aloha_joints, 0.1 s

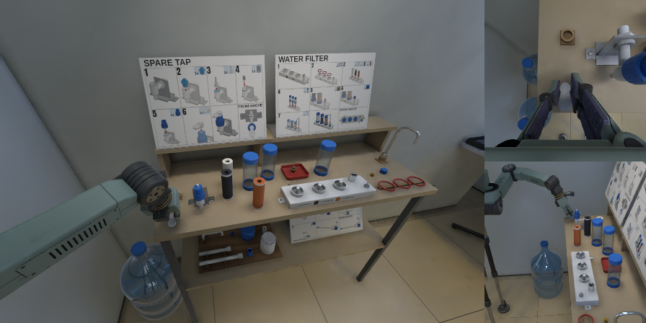R joints -81 101 83 129 97 70 -49, 691 93 40, 45 -2 -89, -5 -100 0, 20. Torso joints 570. Base. Camera 242 -21 518, 80 -20 -57, -25 -97 0
[-1.418, 1.758, 1.447, 2.251, 1.702, 1.227, -0.861, 0.17, 0.570, 0.000, 0.000, 0.000]

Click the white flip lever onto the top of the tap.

[-1.395, 1.812, 1.349, 2.216, 1.594, 1.279, -0.852, 0.00, 0.570, 0.000, 0.000, 0.000]
